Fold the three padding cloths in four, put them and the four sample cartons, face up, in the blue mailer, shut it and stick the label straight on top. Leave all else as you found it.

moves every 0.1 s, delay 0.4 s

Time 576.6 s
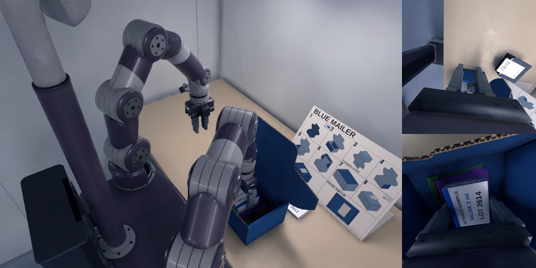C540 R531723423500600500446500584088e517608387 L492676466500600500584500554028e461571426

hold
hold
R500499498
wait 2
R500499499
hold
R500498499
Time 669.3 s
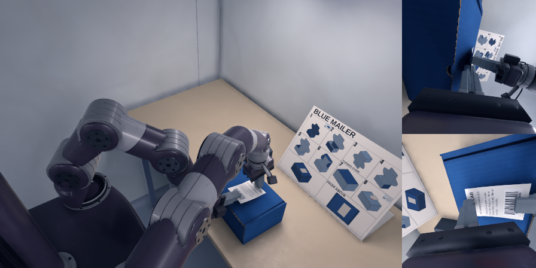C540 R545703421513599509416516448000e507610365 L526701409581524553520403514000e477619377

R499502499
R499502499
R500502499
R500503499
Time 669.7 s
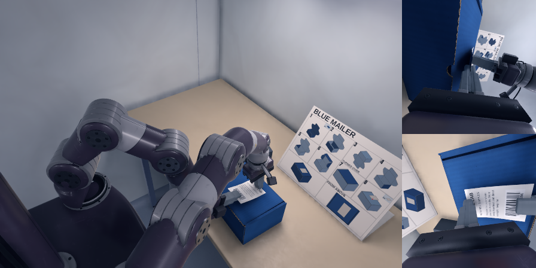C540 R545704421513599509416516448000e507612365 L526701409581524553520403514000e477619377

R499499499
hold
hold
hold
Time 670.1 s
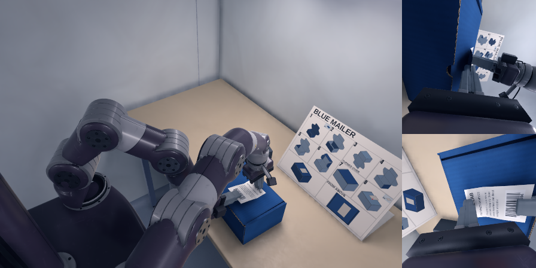C540 R545705421513599509416516448000e507612365 L526701409581524554520403514000e477619377

hold
hold
R500500499
hold
R500501499
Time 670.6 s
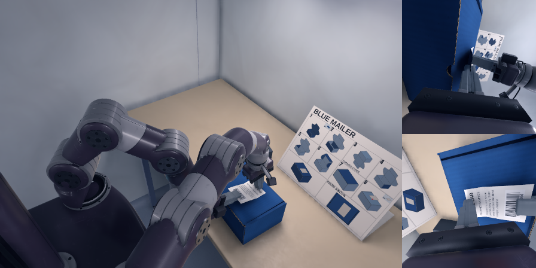C540 R545705421513599509416516448000e507612365 L526701409581524553520403514000e477619377

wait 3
R500502499
hold
hold
L499499499500500500512
hold
R500501499
hold
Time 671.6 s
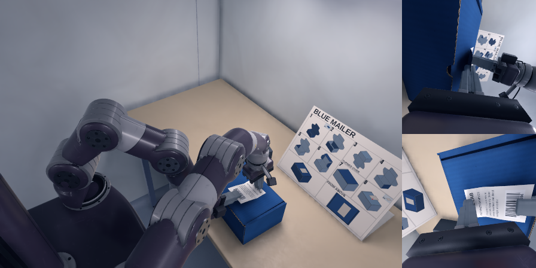C540 R545705421513599509416516448000e507612365 L526701409581524553520403514000e477619377

L500499500
hold
hold
hold
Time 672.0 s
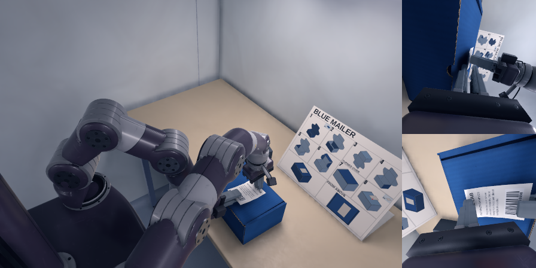C540 R545705421513599509416516448000e507612365 L526701409581524554520403514012e477619377

L497498496
L493496494
L488494491
L485494489
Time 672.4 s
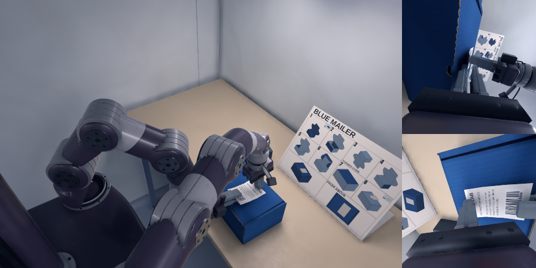C540 R545705421513599509416516448000e507612365 L526701409581524553520403514012e477619378

L484496488
L484498489
R500502499 L483499489
L484500489
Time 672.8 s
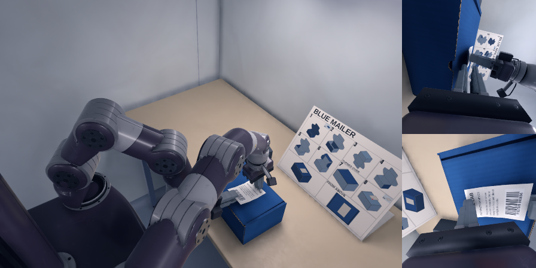C540 R545705421513599509416516448000e507612365 L522700406581525553520403514012e476617375

L488507492500500501500
L493515496499501502500
L497519498499501502500
L499520499499501502500
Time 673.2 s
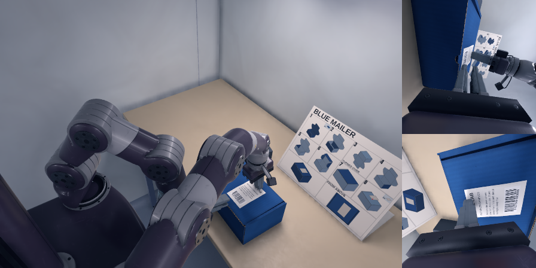C540 R545705421513599509416516448000e507612365 L514699402581525553520403514012e474617370

R500501499 L500520499499501502500
L500519500498500502500
L501515500
L502510500499500501500
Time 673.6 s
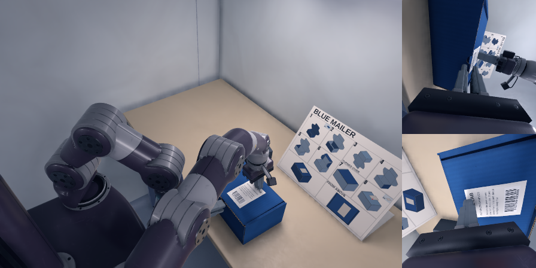C540 R545705421513599509416516448000e507612365 L512706400581527552523404515012e474622368

L500505500
L499501500500500501500
hold
hold
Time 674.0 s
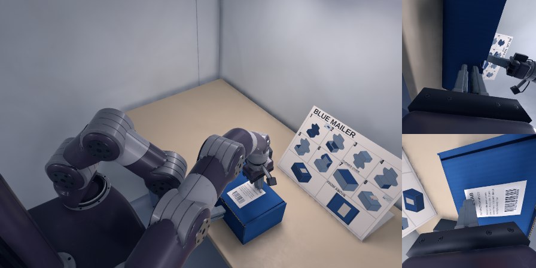C540 R545705421513599509416516448000e507612365 L513714400580530552525405516012e475629368

hold
L501500500
L502500501
L502499501
L501499501
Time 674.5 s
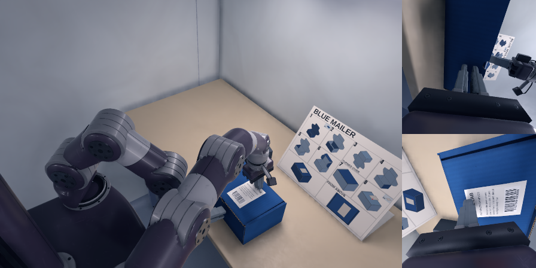C540 R545705421513599509416516448000e507612365 L513715400580531552526405517012e475629369

L502499501
L502500500
L502500500
L502499501
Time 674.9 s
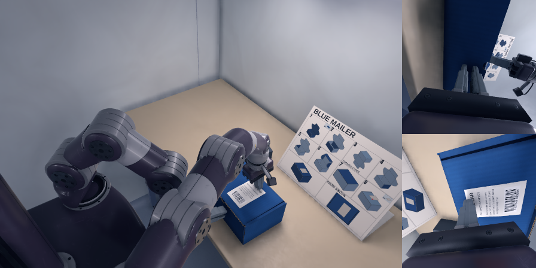C540 R545705421513599509416516448000e507612365 L514715401580531552526405517012e475629369

hold
hold
R500502499
hold
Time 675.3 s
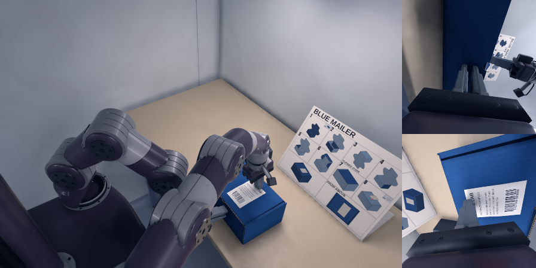C540 R545705421513599509416516448000e507612365 L514715402580531552526405517012e475629370

hold
R498501498
R496502497
R494502496
R493502494
R493503494
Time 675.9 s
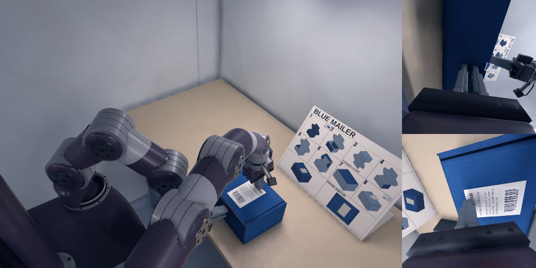C540 R545705421513599509416516448000e507612365 L515715402580531552526405517012e475629371

R493503495
R493503495
R493503495
R493503495
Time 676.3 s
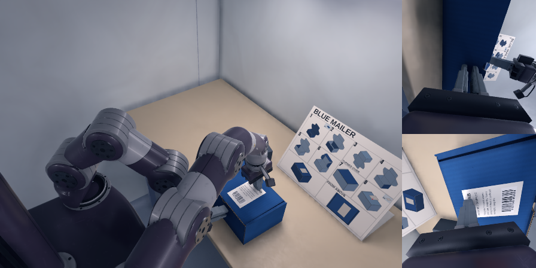C540 R544705420514599509416517448000e506610365 L515715402580531552526405517012e475629370

R493504494
R493503494
R492503494
hold
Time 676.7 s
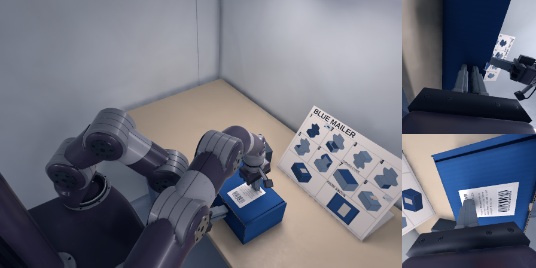C540 R542705419514599509416517448000e506608365 L515715402580531552526405517012e475629370

hold
hold
R497503497
R495503496
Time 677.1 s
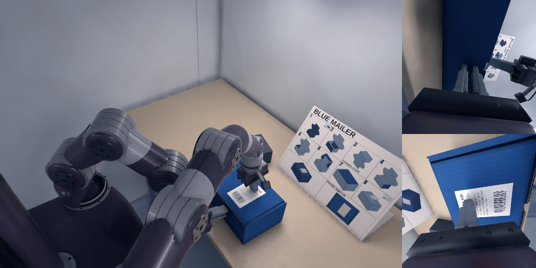C540 R540705418514599509416517448000e505607365 L515715402580531552526405516012e475629370

R493503494
R491503494
R491503494
R491503493
R491503494
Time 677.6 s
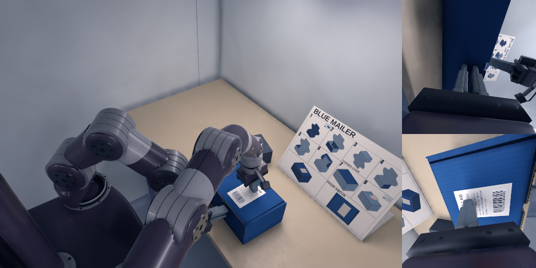C540 R540705418514599509416517448000e505606365 L515715402580531552526405517012e475629370

R491503494
R491503494
R492503493
R492503493
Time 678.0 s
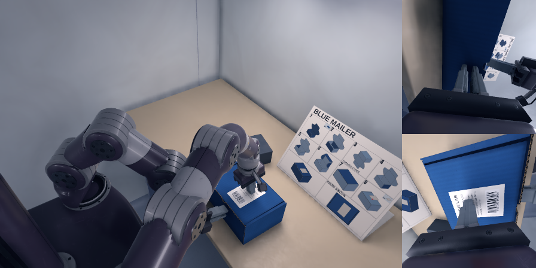C540 R537705416514599509416517448000e504604364 L515715402580531552526405516012e475629370

R491503493
R491503494
R491503494499501502500
R491503493
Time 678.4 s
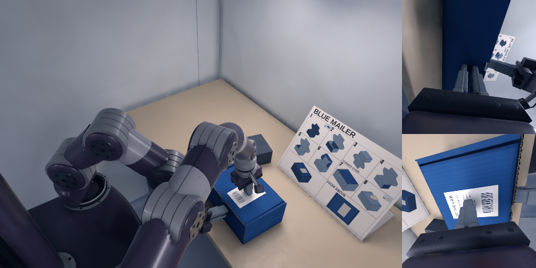C540 R535705414514598509416517448000e502602364 L515715402580531552526405517012e475629370

R492503493499500501500
R492504493
R491503493
R491503493
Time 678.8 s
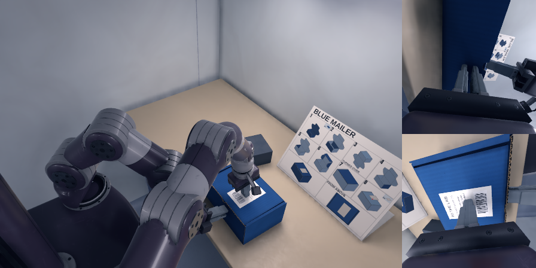C540 R532705413514599509416516448000e502600364 L515715402580531552526405517012e475629370

R491503494
R491503493
R491503493
R492503494
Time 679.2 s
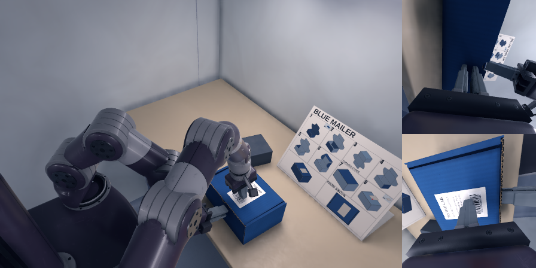C540 R530706411514599509416516448000e500599364 L515715402580531552526405516012e475629370

R492503493
R491504493
R491503493
R491503493
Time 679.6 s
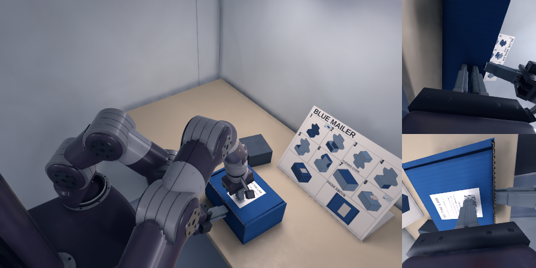C540 R527706410514599509416516448000e499597363 L515715402580531552526405516012e475629370

hold
hold
R497503497
hold
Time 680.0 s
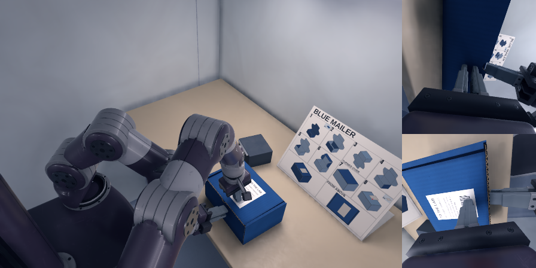C540 R525706408514599509416516448000e498596363 L515715402580531552526405517012e475629370

hold
R500499500498500501500
R503495505
R511494513
R517494520
R518497521
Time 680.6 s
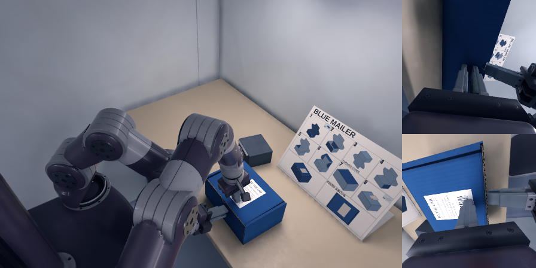C540 R524706408514599509416516448000e498595363 L515715402580531552526405517012e475629370

R519498521
R519500522
R518502521
R514504515501500500500
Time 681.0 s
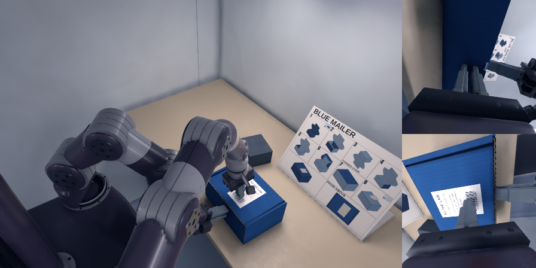C540 R529704413512599507416514448000e500599364 L515715402580531552526405517012e475629371

R510505509
hold
hold
hold
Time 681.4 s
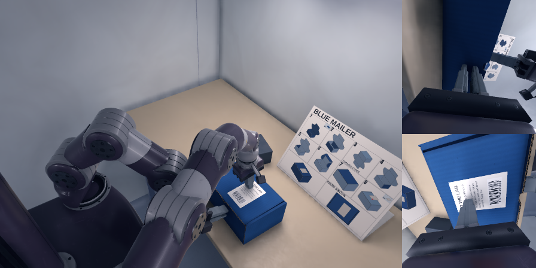C540 R536704421512599507416514448000e503610367 L515715402580531552526405517012e475629370

hold
R501502500501501499500
R501502500502501498500
R498502498
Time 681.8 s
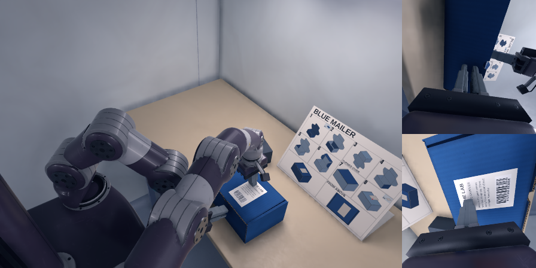C540 R540705425512599507416514448000e505615367 L515715402580531552526405517012e475629371

R494502496
R492503494
R491504493
R490504493
